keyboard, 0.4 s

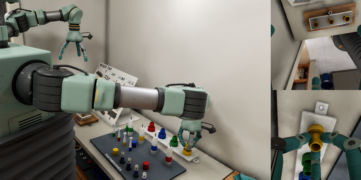R 275 540 807, 1 100 0, -93 1 -36, 20, tips 0 -18 146, 15 9 146, -16 9 146. L -331 255 1212, 0 100 0, 85 0 -52, 142, tips 0 82 147, 71 -41 147, -71 -41 147. Base. Camera 593, 2 34 94, 100 -7 0

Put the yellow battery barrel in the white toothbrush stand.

R> f1 s1 x15 thumb 0 -1 0 index 1 0 1 middle -2 1 1
